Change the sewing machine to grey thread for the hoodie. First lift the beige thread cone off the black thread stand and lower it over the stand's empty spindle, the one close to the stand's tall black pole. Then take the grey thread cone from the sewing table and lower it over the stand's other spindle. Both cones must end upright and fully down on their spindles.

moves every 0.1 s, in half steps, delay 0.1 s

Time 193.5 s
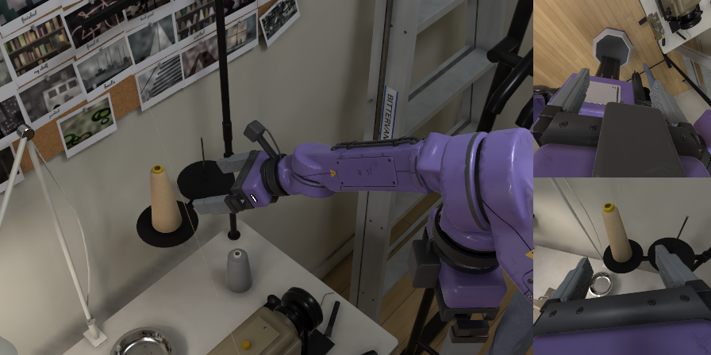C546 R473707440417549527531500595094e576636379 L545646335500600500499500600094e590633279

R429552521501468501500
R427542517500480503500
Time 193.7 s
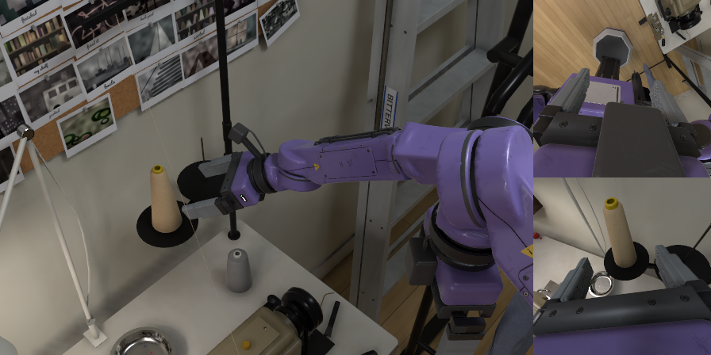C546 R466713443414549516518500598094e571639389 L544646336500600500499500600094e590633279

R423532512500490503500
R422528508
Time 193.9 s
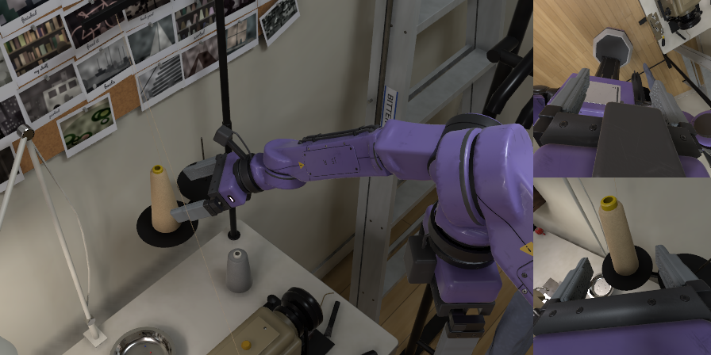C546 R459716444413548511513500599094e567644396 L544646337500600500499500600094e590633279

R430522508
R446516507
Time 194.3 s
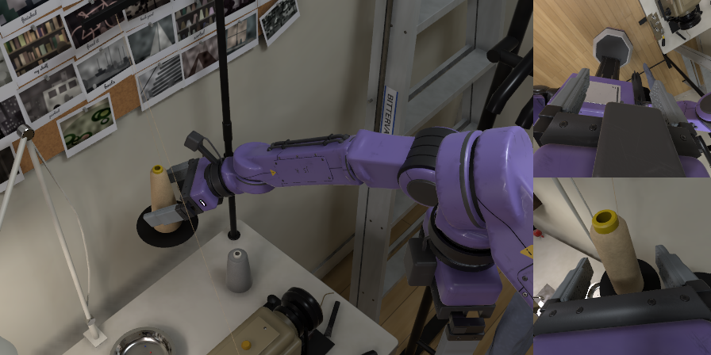C546 R447721446413548510512500599094e559654401 L544646336500600500499500600094e590633279

hold
R501498499500500500460
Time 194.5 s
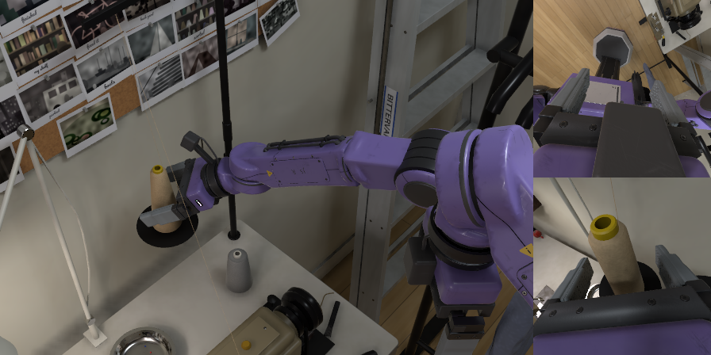C546 R446721446413548510512500599094e558656401 L544646336500600500499500600094e590633279

R500498500500500500460
R499500501500500500460
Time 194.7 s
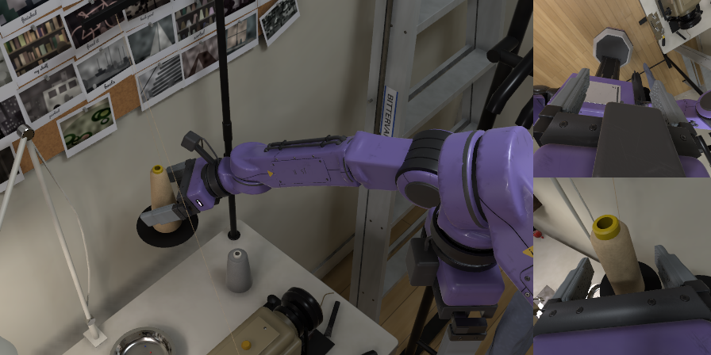C546 R446720446413548510512500599076e558656401 L544646336500600500499500600094e590633279

R499500501500500500474e496502493
hold
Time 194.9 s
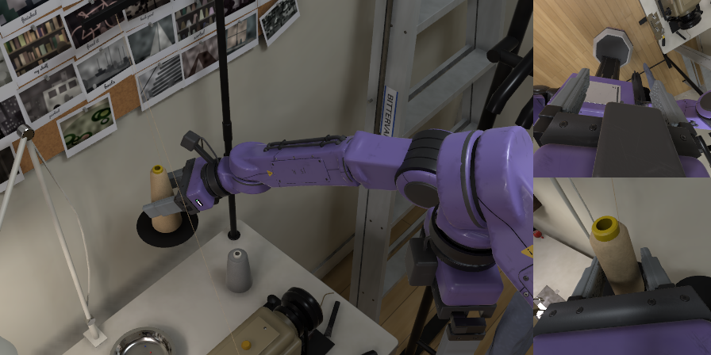C546 R446720446413548510512500599054e558656401 L544646336500600500499500600094e590633279

hold
hold
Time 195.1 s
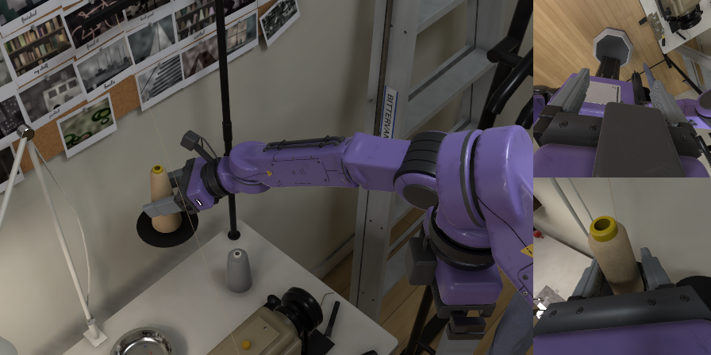C546 R446720446413548510512500599049e558656400 L544646336500600500499500600094e590632279

hold
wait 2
R500456500
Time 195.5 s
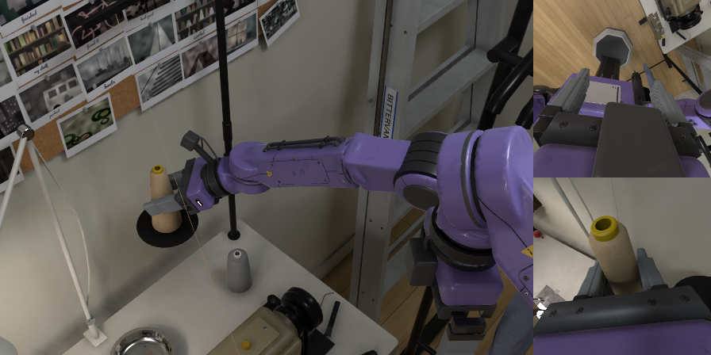C546 R446720446413548510512500599044e557656400 L544646336500600500499500600094e590632279

R500412500
R501378499e522462471
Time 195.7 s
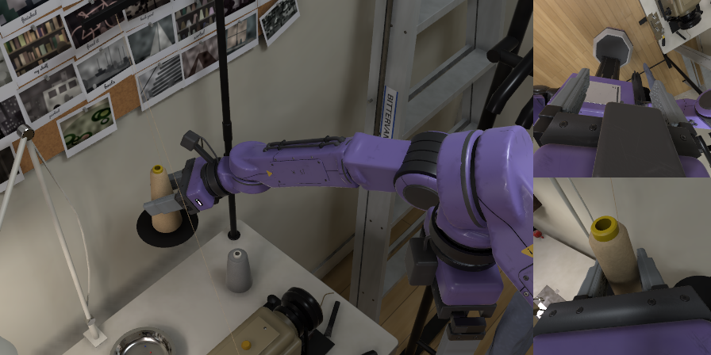C546 R446719446413548510512500599044e558655400 L544646336500600500499500600094e590632279

R504376499e515470464
R503376500
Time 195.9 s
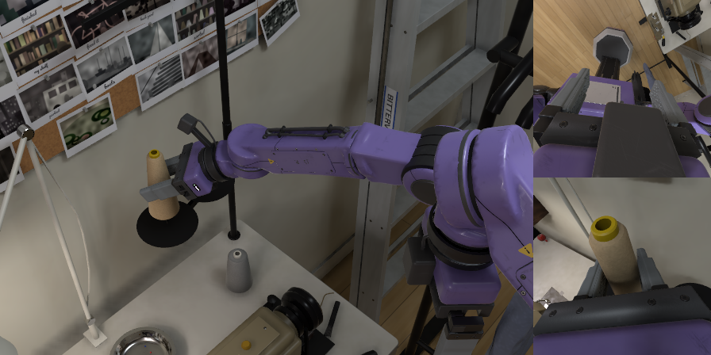C546 R446708446413548510512500599044e560651398 L544646336500600500499500600094e590632279

R507384510500504500500
R520414539500514500500
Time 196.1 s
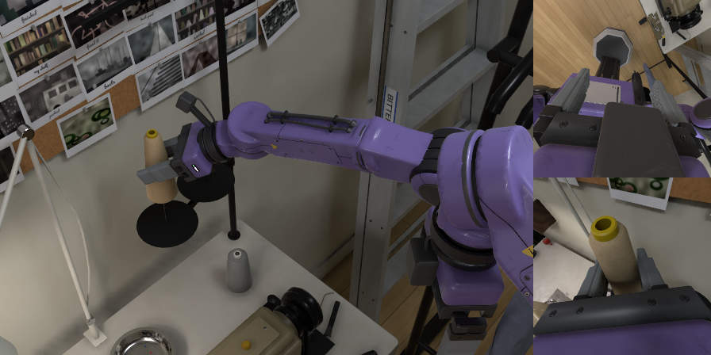C546 R446696446413548510512500599044e562649395 L544646336500600500499500600094e590632279

R539446570500526500500
R556476593500536500500
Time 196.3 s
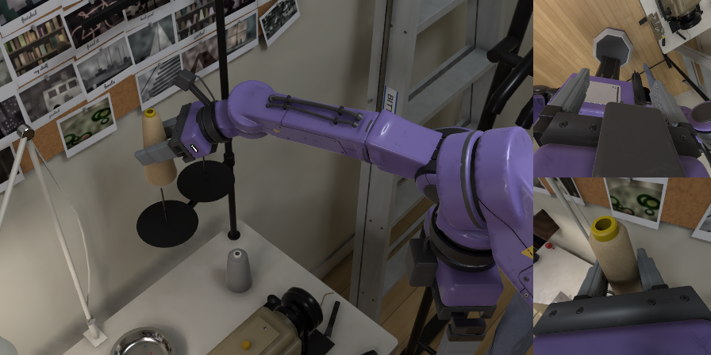C546 R448687448413548513515500599044e563647393 L544646336500600500499500600094e590632279

R564490605500540500500e502496490
R565498609500542500500e495504491
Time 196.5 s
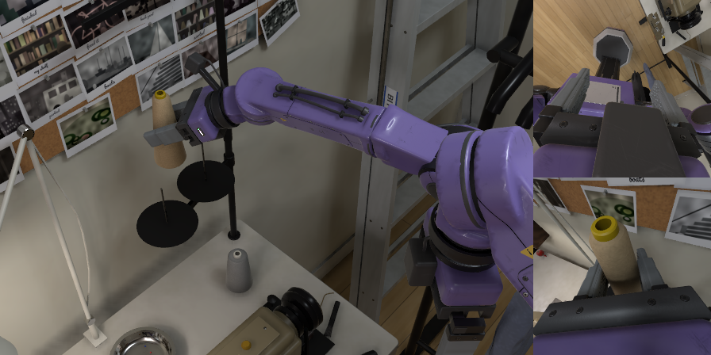C546 R452684457415548522525500597044e564646393 L544646336500600500499500600094e590632279

R562502603500540500500e490508496
R542502570501528501500
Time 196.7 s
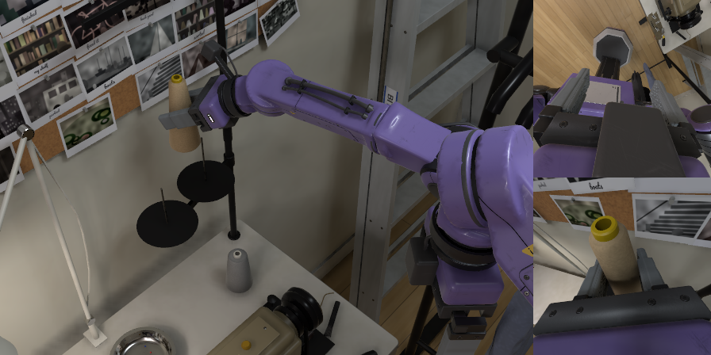C546 R459684467419549533538500593044e564646392 L544646336500600500499500600094e590632279

hold
hold
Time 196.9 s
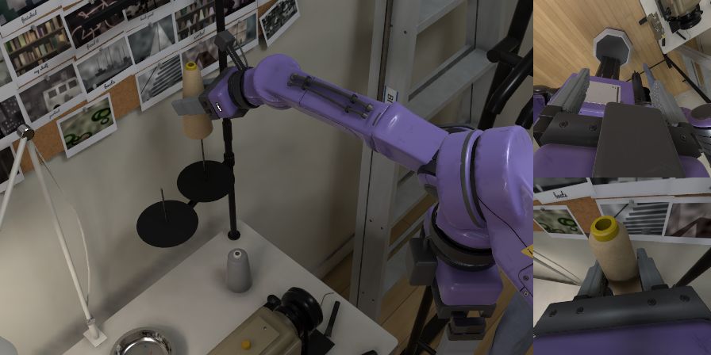C546 R463684475423548541547501588044e563646392 L544646336500600500499500600094e590632279

R501500499
hold
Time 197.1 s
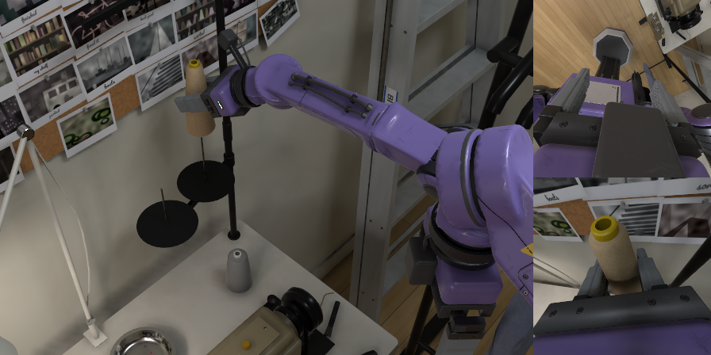C546 R464684476423548543549500587044e563647392 L544646336500600500499500600094e590632279

R501504499
R500528500
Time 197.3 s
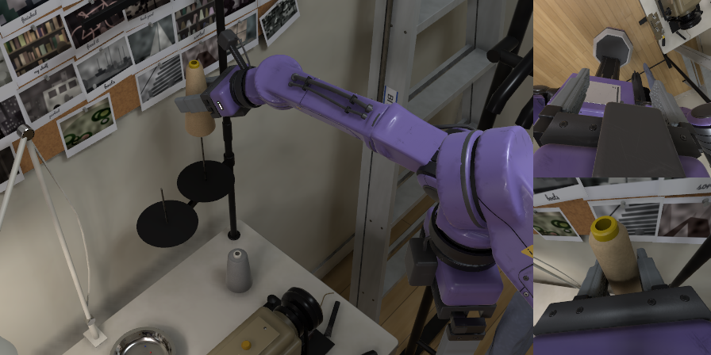C546 R464684476423548543549500587044e563647392 L544646336500600500499500600094e590632279

R500554500
R500574500
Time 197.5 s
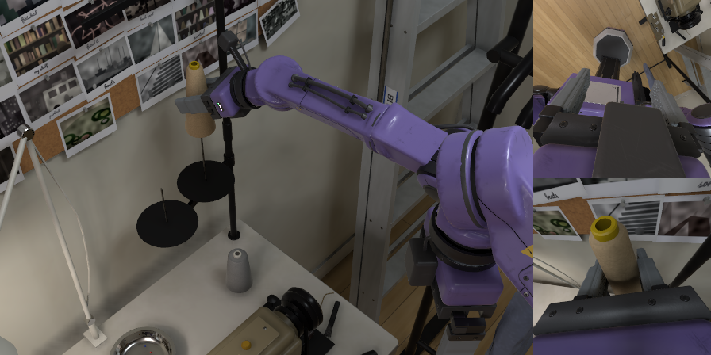C546 R464686476423548543549500587044e563647392 L544646336500600500499500600094e590632279

R500578500e499508525
R500578500
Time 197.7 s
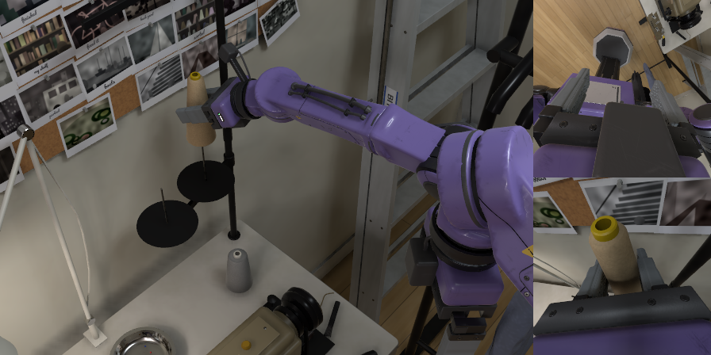C546 R464692476423548543549500587044e563647394 L544646336500600500499500600094e590632279

R501576499
R501574499
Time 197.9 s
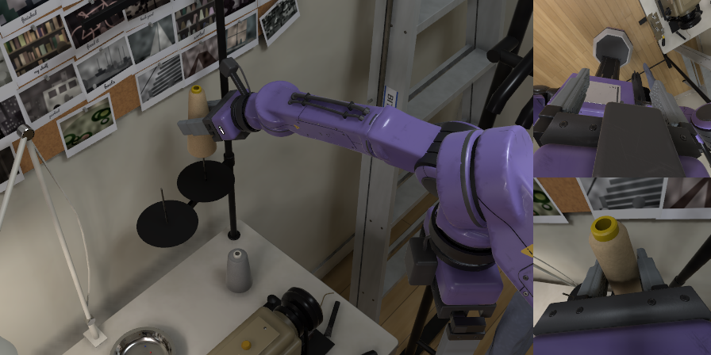C546 R464700476423548543549500587044e563648397 L544646336500600500499500600094e590633279

R501574499e481522512
R501566499e472528496
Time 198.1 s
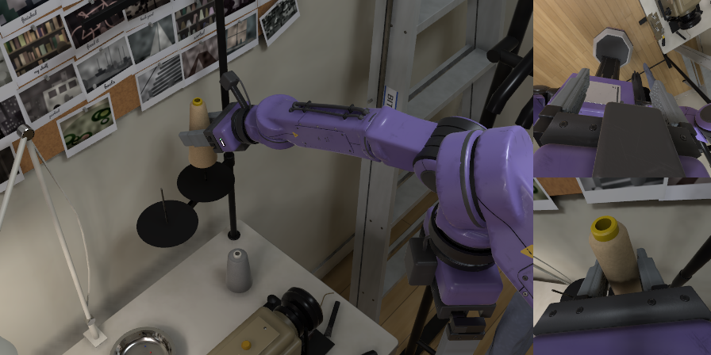C546 R464707476423548543549500587044e563649400 L544646336500600500499500600094e590633279

R500554497e472528488
R501540499e479524490
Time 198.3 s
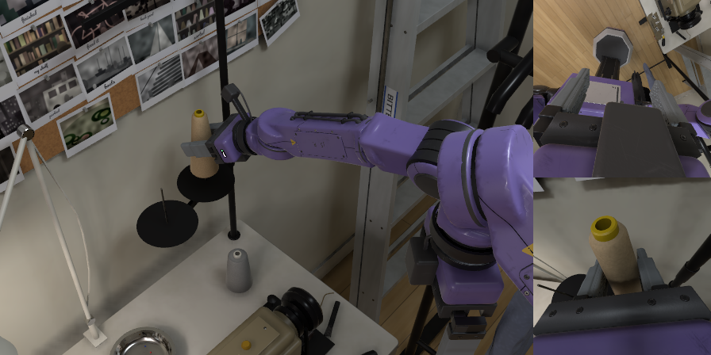C546 R464714476423548543549500587044e561651400 L544646336500600500499500600094e590632279

R501530499e483520491
R501518499e489512494
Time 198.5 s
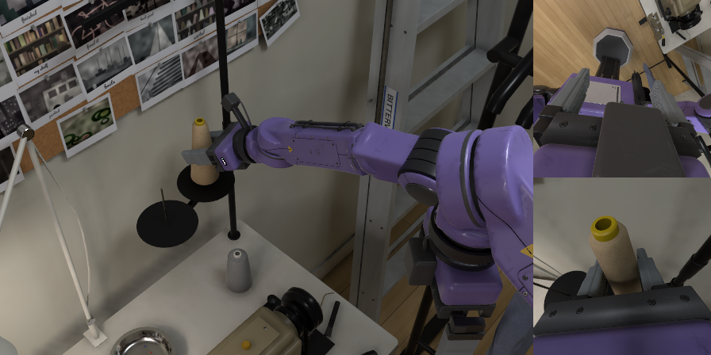C546 R464718476423548543549500587044e559654399 L544646336500600500499500600094e590633279

Re494506497
hold
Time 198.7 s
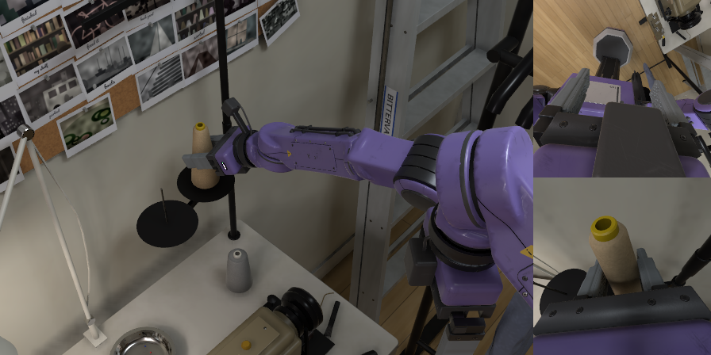C546 R464720476423548543549500587044e557655398 L544646336500600500499500600094e590633280

hold
hold
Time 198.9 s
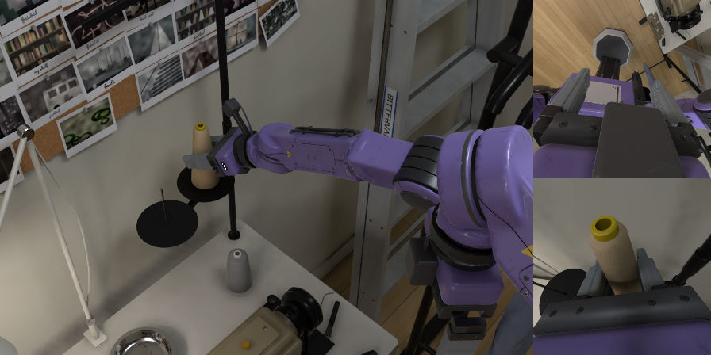C546 R464720476423548543549500587044e557656398 L544646336500600500499500600094e590633280

R500502500500500500540
R500502500500500500540
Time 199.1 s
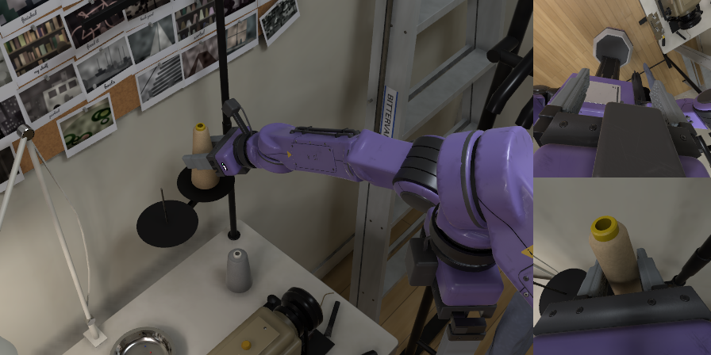C546 R464720476423548543549500587044e557655398 L544646336500600500499500600094e590633280

R500502500500500500540
R500498500500500500517
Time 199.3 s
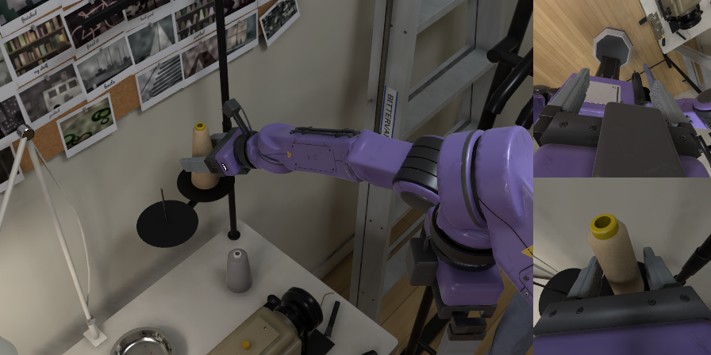C546 R464721476423548543549500587077e557656398 L544646336500600500499500600094e590633280

hold
hold
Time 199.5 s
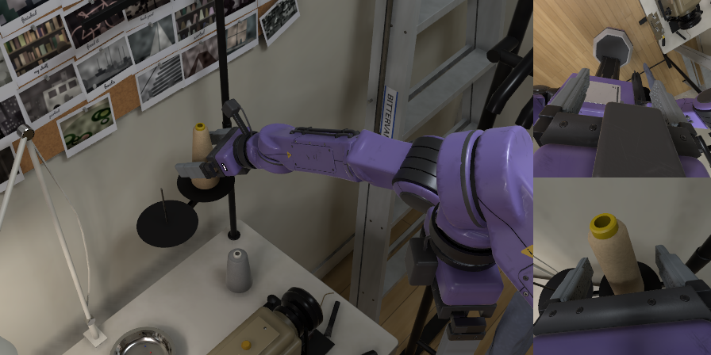C546 R464721476423548543549500587094e557656398 L544646336500600500499500600094e590633280

R507500496
R539500477
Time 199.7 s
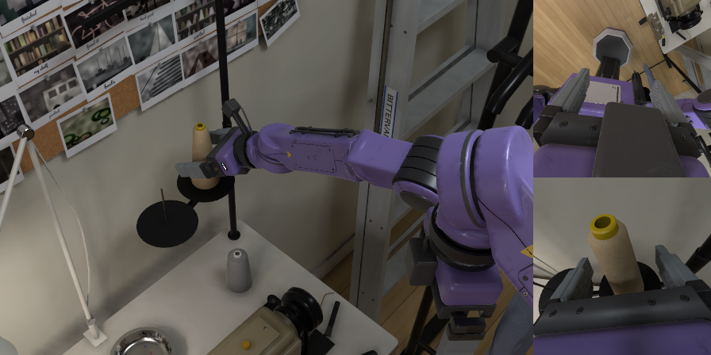C546 R464721476423548543549500587094e557656398 L544646336500600500499500600094e590633280

R575502457
R596510447500496497500
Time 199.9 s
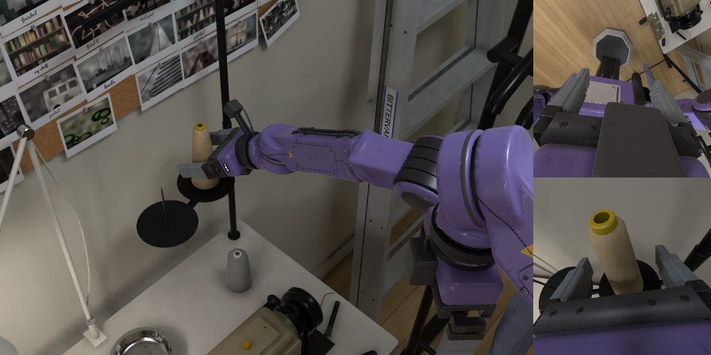C546 R466721475423548543549500587094e558654396 L544646336500600500499500600094e590633280

R596526450499490496500e520470454
R574562468497480491500
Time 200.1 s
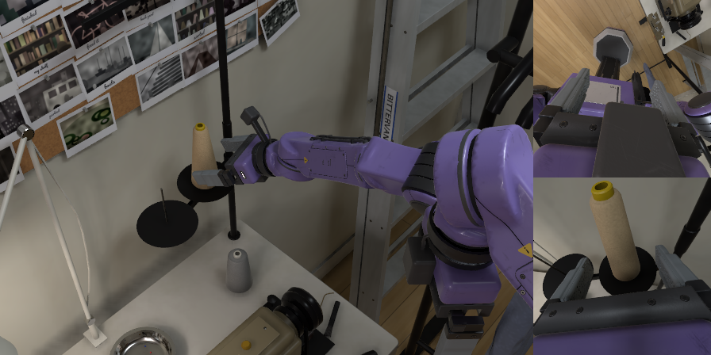C546 R475721470423548542548500588094e560650389 L544646336500600500499500600094e590633280

R550596486495468489500
R530622497493462487500e484536579
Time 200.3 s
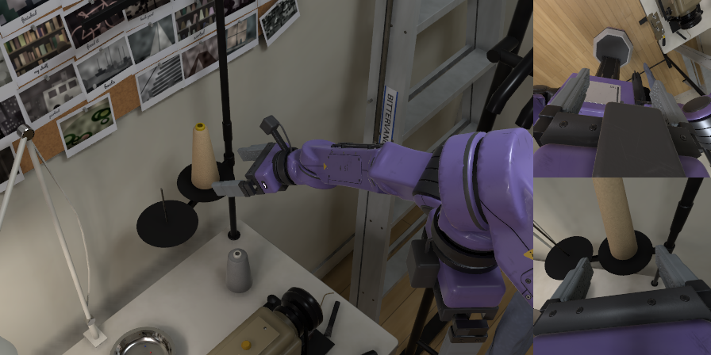C546 R483725466422550538543499590094e561649387 L545646335500600500499500600094e590633280

R520628495493460487500e479550583
R513624490496468490500e473562567
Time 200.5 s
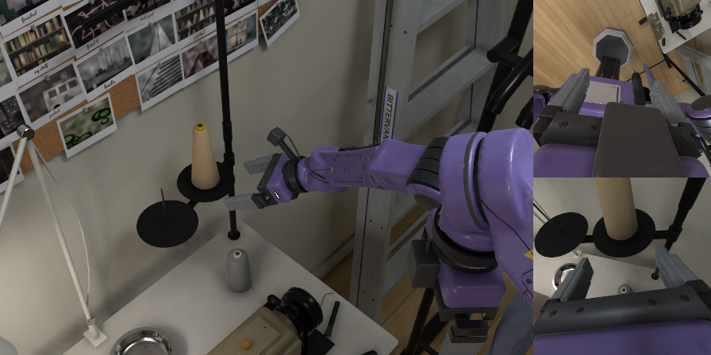C546 R486736466420554528532499595094e560652395 L544646336500600500499500600094e590633279

R506614483499476493500e473566553
R498610480500484494500e471572539
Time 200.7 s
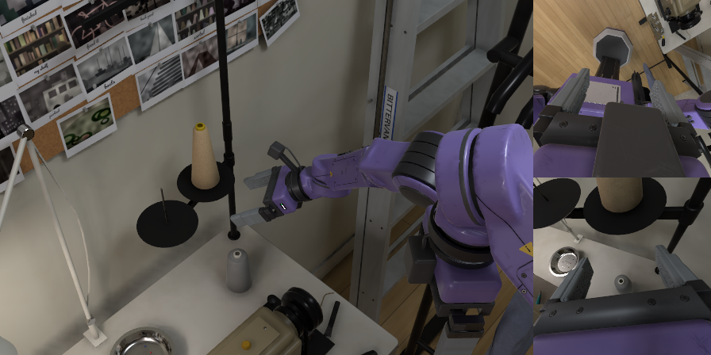C546 R487748465420557517521500598094e557657402 L544646337500600500499500600094e590633279

R491612479500486494500e471576530
R486612480499486496500e472582526
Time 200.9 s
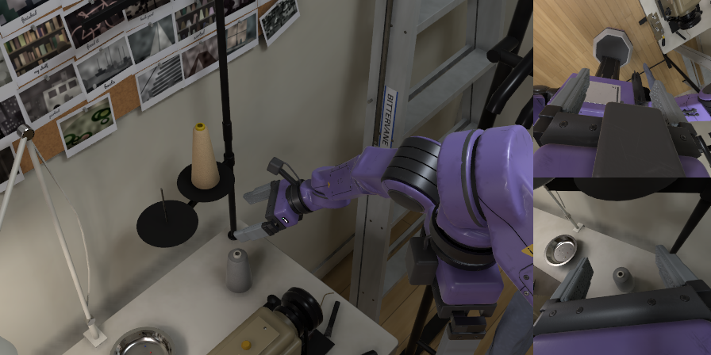C546 R487759463420558513515500599094e554664405 L544646336500600500499500600094e590633279

R488606481499488496500e477580522
R493572487499492496500e486556514
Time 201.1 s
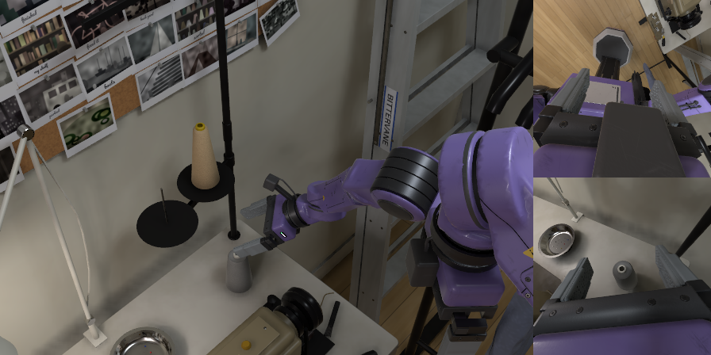C546 R486769461420560509511499599094e552671408 L544646336500600500499500600094e590632279

hold
hold
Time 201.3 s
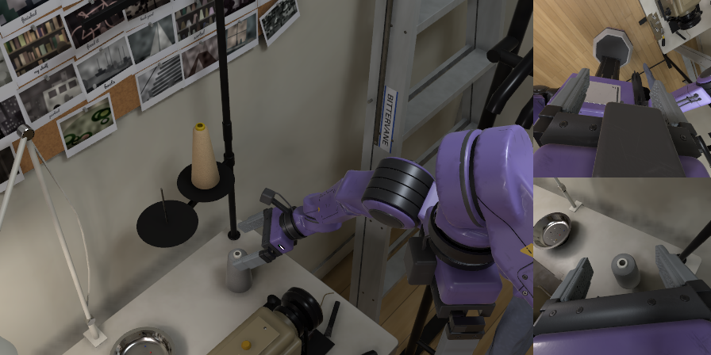C546 R485778460421561506508500600094e550678410 L544646336500600500499500600094e590632279

hold
hold
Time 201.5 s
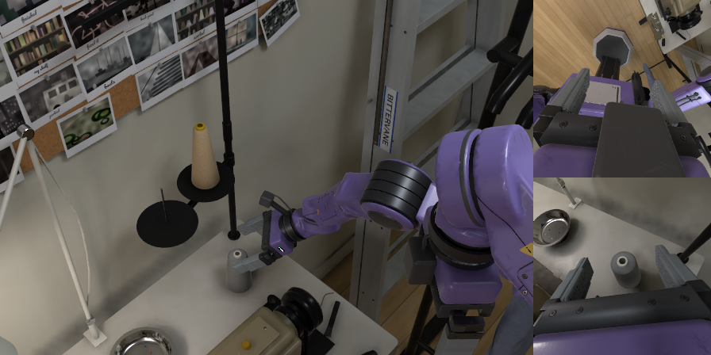C546 R485779460421561506507500600094e550678410 L544646336500600500499500600094e590632279

R493520498
R489540500
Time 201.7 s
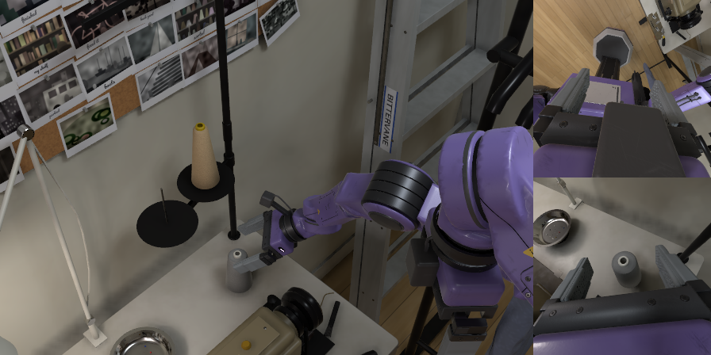C546 R485778460421561506507500600094e550678410 L544646336500600500499500600094e590632279

R486552500
R486550500
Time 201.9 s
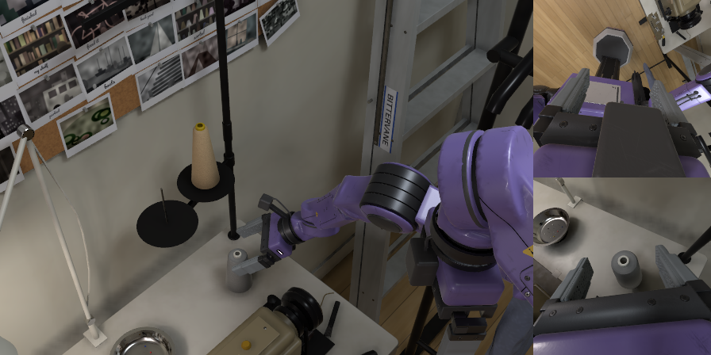C546 R484782459421561506507500600094e549681410 L544646336500600500499500600094e591632279

R486550500e493552504
R486550500e494554503
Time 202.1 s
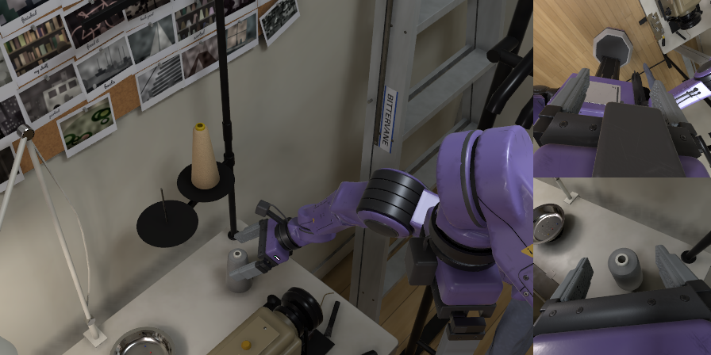C546 R482787460421561506507500600094e549686411 L544646336500600500499500600094e590632279

R484550501e496554501
R486546502e498550504
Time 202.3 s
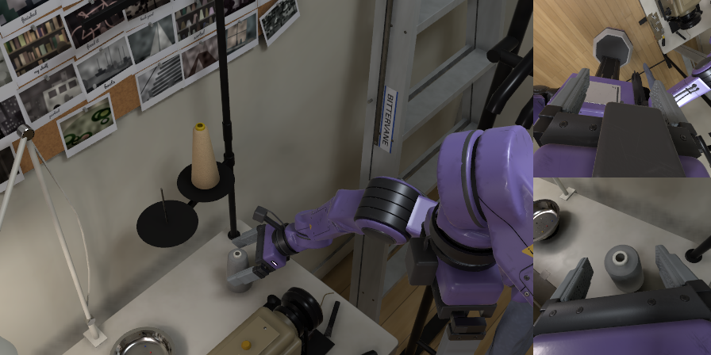C546 R481791460421561505507500600094e548691412 L544646336500600500499500600094e590632279

R490530501
R497514500
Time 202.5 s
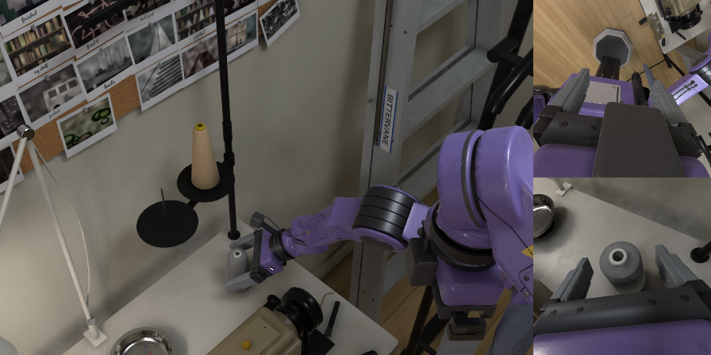C546 R479796460421561505507500600094e548696412 L544646336500600500499500600094e590633279

hold
R501498499500500500460
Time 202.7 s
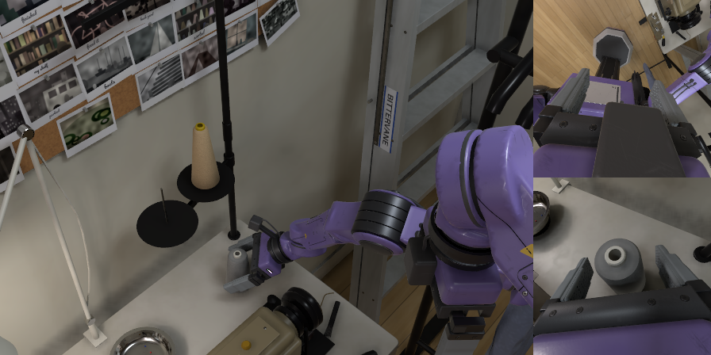C546 R479798460421561506507500600094e548698412 L544646336500600500499500600094e590633279

R501498499500500500460
R500500500500500500464
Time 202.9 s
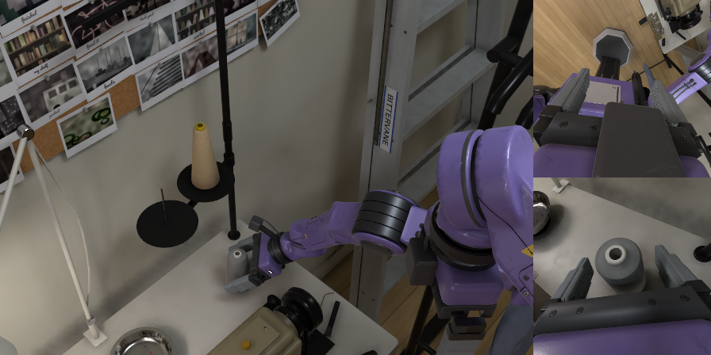C546 R479798460421561506507500600079e548698412 L544646336500600500499500600094e590633279

hold
hold
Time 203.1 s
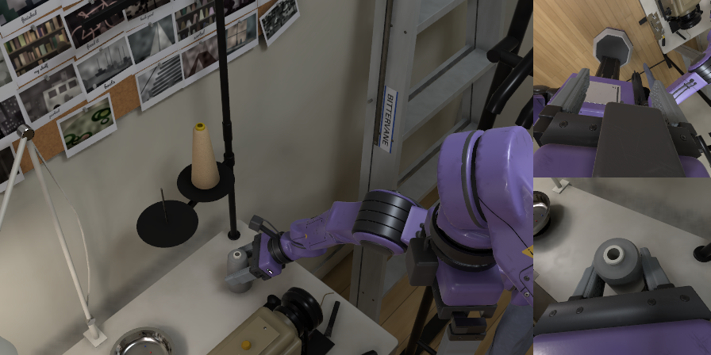C546 R479798460421561506507500600053e548697412 L544646336500600500499500600094e590633279

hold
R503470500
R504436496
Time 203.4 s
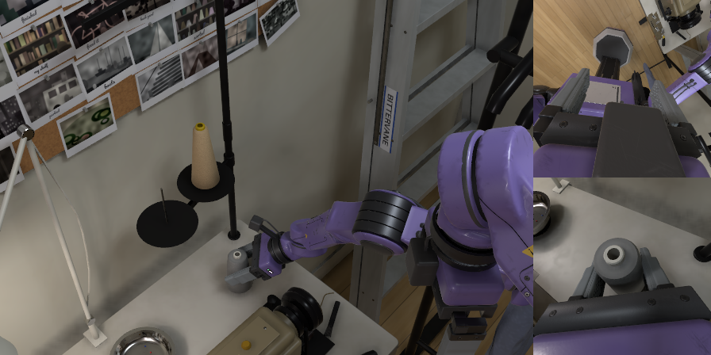C546 R479798460421561506507500600052e548697412 L544646336500600500499500600094e590633279

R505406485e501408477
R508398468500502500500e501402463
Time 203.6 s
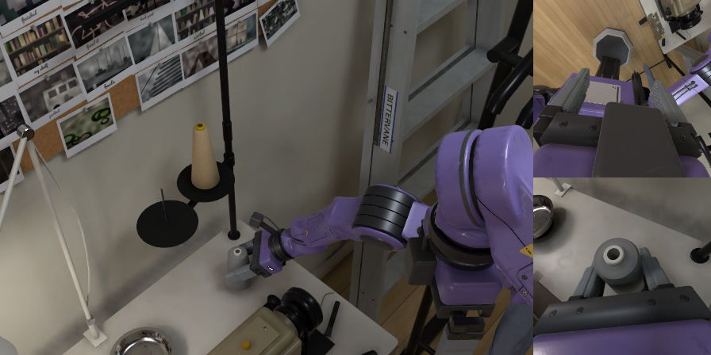C546 R479793460421561506507500600053e548692412 L544646336500600500499500600094e590633279

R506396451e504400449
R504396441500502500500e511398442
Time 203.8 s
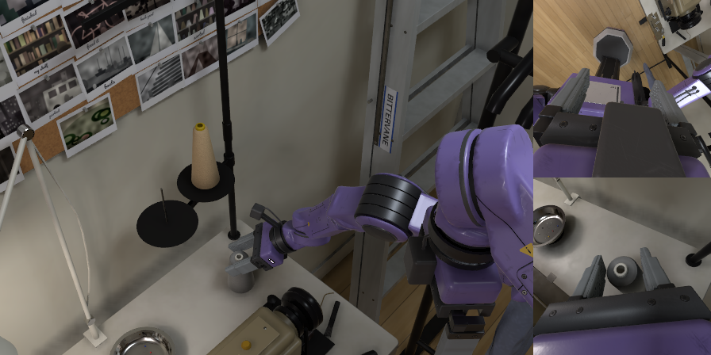C546 R480784457421561506508500600053e548683409 L544646336500600500499500600094e590633279

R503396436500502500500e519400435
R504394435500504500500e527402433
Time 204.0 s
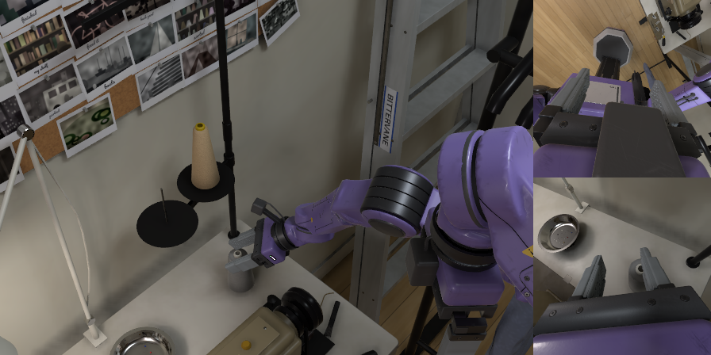C546 R481774452421561507509500600053e549674403 L544646336500600500499500600094e590633279

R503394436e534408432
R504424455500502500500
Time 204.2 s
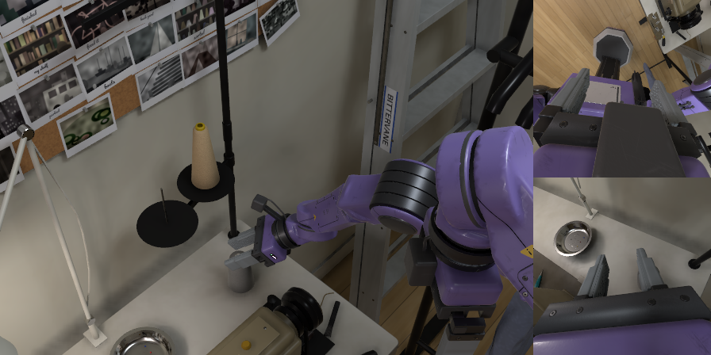C546 R481765446421561508510500600043e551665397 L544646336500600500499500600094e590633279

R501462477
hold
